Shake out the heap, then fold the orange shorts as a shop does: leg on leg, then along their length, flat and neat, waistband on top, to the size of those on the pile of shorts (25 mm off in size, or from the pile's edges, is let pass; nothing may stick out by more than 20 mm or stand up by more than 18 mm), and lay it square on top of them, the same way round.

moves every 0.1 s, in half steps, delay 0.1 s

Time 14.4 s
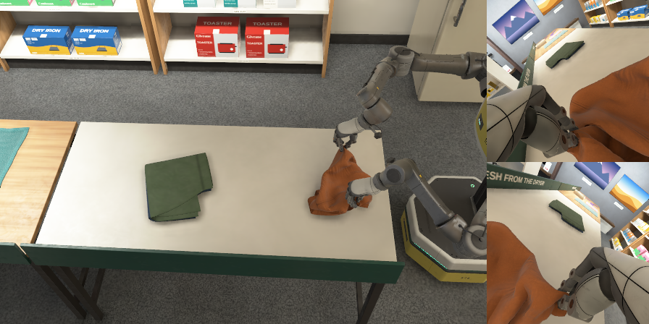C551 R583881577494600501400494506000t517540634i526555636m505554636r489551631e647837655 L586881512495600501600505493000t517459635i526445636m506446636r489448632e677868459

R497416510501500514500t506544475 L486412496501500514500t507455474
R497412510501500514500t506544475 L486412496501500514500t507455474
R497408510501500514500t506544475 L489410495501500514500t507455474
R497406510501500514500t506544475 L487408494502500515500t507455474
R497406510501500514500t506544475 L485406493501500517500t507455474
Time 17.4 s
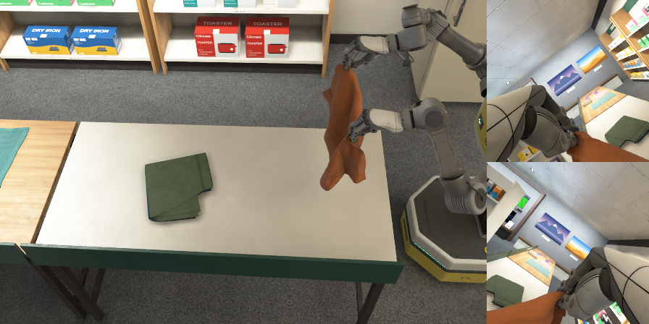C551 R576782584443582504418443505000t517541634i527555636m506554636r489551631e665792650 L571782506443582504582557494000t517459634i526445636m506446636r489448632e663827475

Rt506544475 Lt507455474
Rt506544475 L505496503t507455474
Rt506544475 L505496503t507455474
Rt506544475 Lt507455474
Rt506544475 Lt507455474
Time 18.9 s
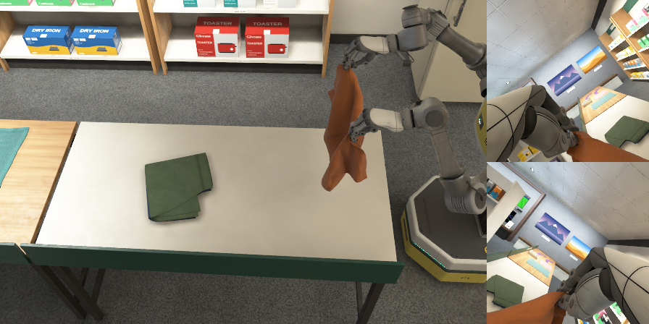C551 R576782584443582504418443505000t517541634i527555636m506554636r489551631e665792650 L571782506443582504582557494000t517459634i526445636m506446636r489448632e663827475

Rt506544475 Lt507455474
Rt506544475 Lt507455474
Rt506544475 Lt507455474
Rt506544475 Lt507455474
Rt506544475 Lt507455474
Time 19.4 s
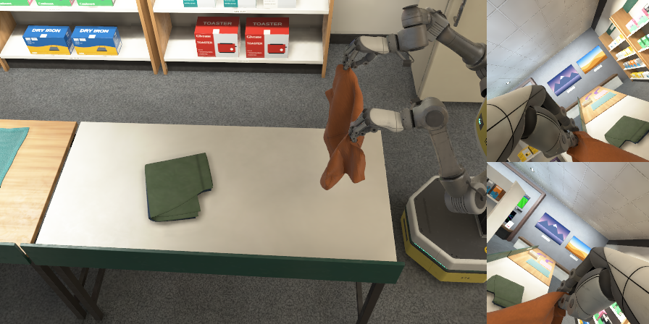C551 R576782584443582504418443505000t517541634i527555636m506554636r489551631e665792650 L571782506443582504582557494000t517459634i526445636m506446636r489448632e663827475

Rt506544475 Lt507455474
Rt506544475 Lt507455474
Rt506544475 Lt507455474
Rt506544475 Lt507455474
Rt506544475 Lt507455474
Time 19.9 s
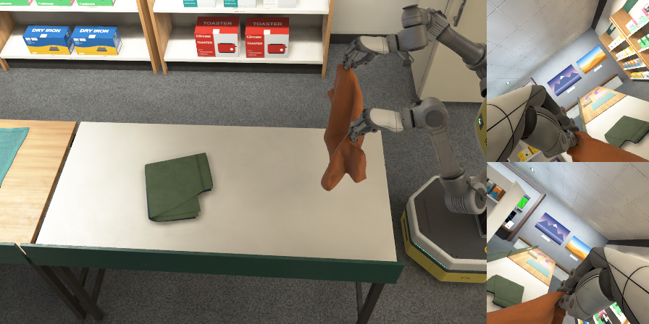C551 R576782584443582504418443505000t517541634i527555636m506554636r489551631e665792650 L571782506443582504582557494000t517459634i526445636m506446636r489448632e663827475

Rt506544475 Lt507455474
Rt506544475 Lt507455474
Rt506544475 Lt507455474
Rt506544475 Lt507455474
Rt506544475 Lt507455474
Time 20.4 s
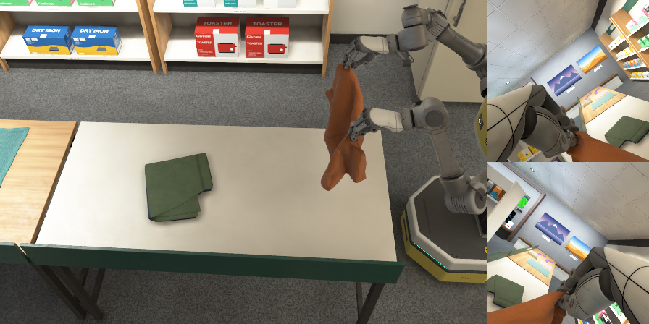C551 R576782584443582504418443505000t517541634i527555636m506554636r489551631e665792650 L571782506443582504582557494000t517459634i526445636m506446636r489448632e663827475

Rt506544475 Lt507455474
Rt506544475 Lt507455474
Rt506544475 Lt507455474
Rt506544475 Lt507455474
Rt506544475 Lt507455474
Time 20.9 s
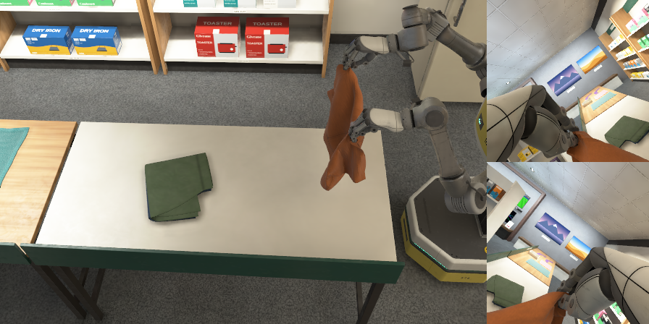C551 R576782584443582504418443505000t517541634i527555636m506554636r489551631e665792650 L571782506443582504582557494000t517459634i526445636m506446636r489448632e663827475

Rt506544475 Lt507455474
Rt506544475 Lt507455474
Rt506544475 Lt507455474
Rt506544475 Lt507455474
Rt506544475 Lt507455474
Rt506544475 Lt507455474
Rt506544475 Lt507455474
R504492505t506544475 L504490500t507455474
R506476509500500504500t506544475 L505472499500498504500t507455474
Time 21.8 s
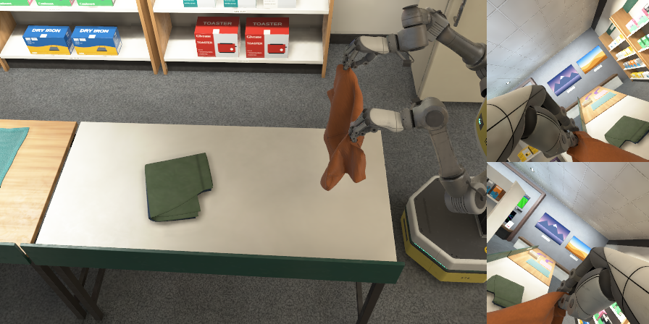C551 R576781584443582504418443505000t517541634i527555636m506554636r489551631e665792650 L571781506443582504582557494000t517459634i526445636m506446636r489448632e663827475

R511458513499500509500t506544475 L508452498501498510500t507455474
R514444520499500513500t506544475e506492506 L510436495501500514500t507455474
R514440523501500514500t506544475 L511430493501500514500t507455474
R513446522500500512500t506544475 L509436494502498513500t507455474
R510458515501500510500t506544475 L507450497501498510500t507455474
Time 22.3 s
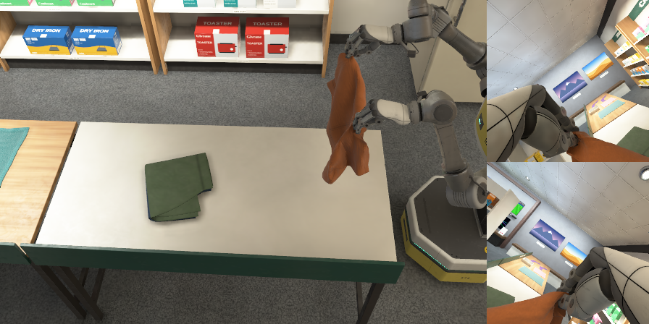C551 R577769588435576504424435505000t517541634i527555636m506554636r489551631e668788652 L572767504435576504576565496000t517458634i526445636m506447636r489448632e663820478

R506476509t506544475 L504472500500500507500t507455474
Rt506544475 L502490501t507455474
R503498502499500502500t506544475 Lt507455474
R503498502t506544475 Lt507455474
Rt506544475 L505496503t507455474
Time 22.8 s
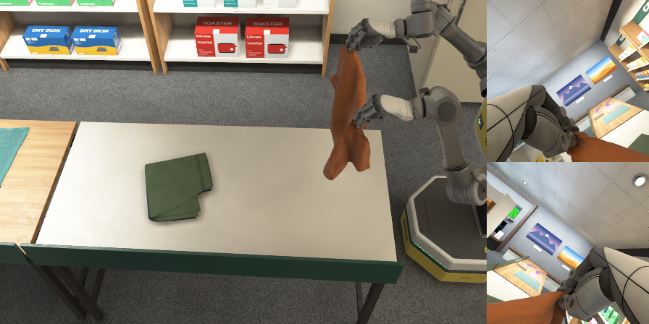C551 R577766588433574504426433505000t517541634i527555636m506554636r489551631e669787653 L572764504433574504574567496000t517458634i526445636m506447636r489448632e663819479

Rt506544475 Lt507455474
Rt506544475 Lt507455474
R505498503t506544475 Lt507455474
R507498504t506544475 Lt507455474
Rt506544475 Lt507455474
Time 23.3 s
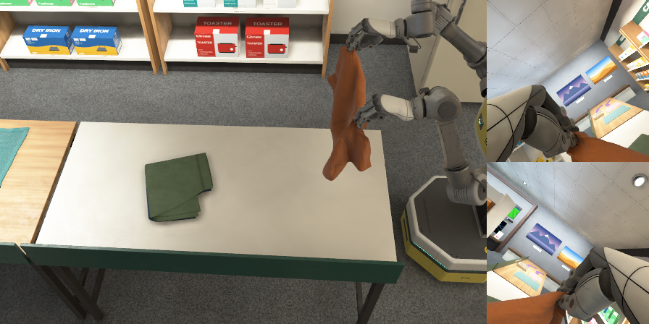C551 R578766588433574504426433505000t517541634i527555636m506554636r489551631e669787653 L572763504433574504574567496000t517458634i526445636m506447636r489448632e663819479

R505496503t506544475 Lt507455474
Rt506544475 Lt507455474
Rt506544475 Lt507455474
Rt506544475 Lt507455474
Rt506544475 Lt507455474
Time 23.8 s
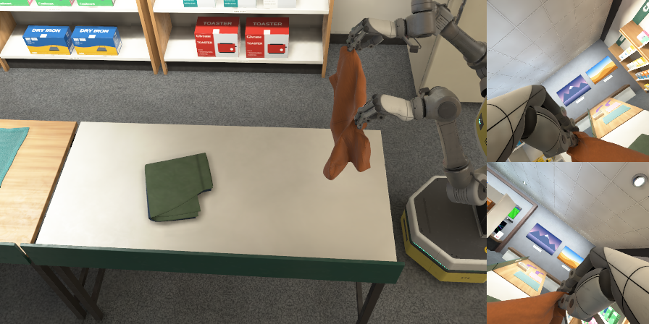C551 R578766588433574504426433505000t517541634i527555636m506554636r489551631e669787653 L572763504433574504574567496000t517458634i526445636m506447636r489448632e663819479

R495490504t506544475 L497490505t507455474
R481476505t506544475 L482476506t507455474
R471468506t506544475 L471466506t507455474
R468466506t506544475 L466464505t507455474
R468464506t506544475 L466464505t507455474
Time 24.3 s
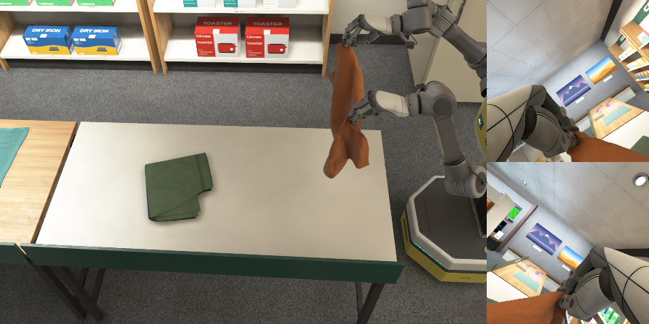C551 R572761589434575504425434505000t517541634i527555636m506554636r489551631e670786646 L566758504434575504574567496000t517458634i526445636m506447636r489448632e661813486

R469462505499500502500t506544475 L469462505t507455474
R469458505t506544475 L469462505t507455474e497450552
R481468505t506544475 L480472506t507455474e500464538
R509500501t506544475 L508498502t507455474e495506501
R529524502t506544475 L531520500t507455474e488544474
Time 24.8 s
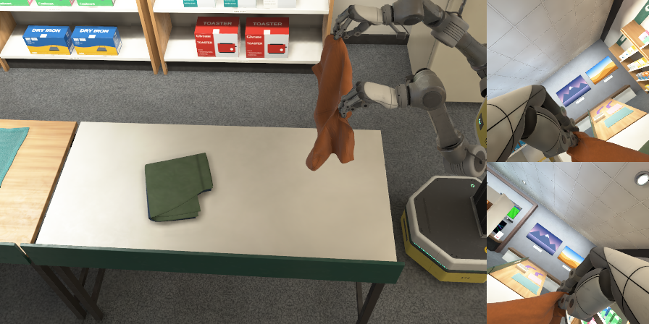C551 R566754588434575504425434505000t517541634i527555636m506554636r489551631e675783632 L561752504433574504574567496000t517458634i526445636m506447636r489448632e660805494

R536538506t506544475e475512588 L537530501t507455474e489556465
R540536503t506544475e489506568 L538532502t507455474e490554470
R544534501t506544475 L543532498t507455474e490552475
R546530498t506544475 L544530496t507455474e492550479
R536526498t506544475 L536524498t507455474e497538482
